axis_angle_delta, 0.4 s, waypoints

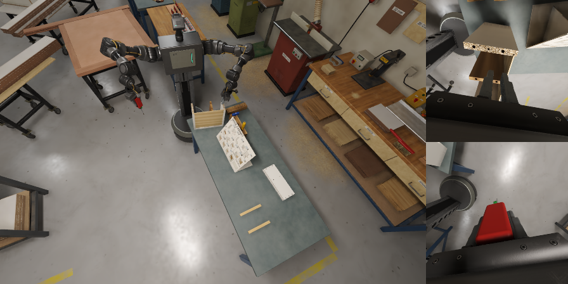R 506 -426 507, 0 0 -100, 72 -69 0, 42. L 513 263 336, -5 -28 -96, 99 -17 0, 16. Base. Camera 1526 -146 1575, -45 15 -88, 26 96 4

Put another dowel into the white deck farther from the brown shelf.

right position: -0.1 0.2 0.2; rotation: -0.90 -0.44 0.05 0.1; gripper: 3.2
left position: -7.7 13.0 -6.1; rotation: -0.98 -0.01 -0.21 11.3
base: 0.0 0.0 0.0
